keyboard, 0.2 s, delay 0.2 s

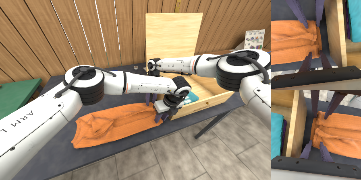R 102 469 390, 0 98 -18, -95 -5 -32, 35. L 140 469 268, -8 99 6, 95 6 32, 34. Base. Head 0 42. Camera 1286, 0 67 74, 100 0 0

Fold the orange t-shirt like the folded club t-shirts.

R> x7 L> a1 x5
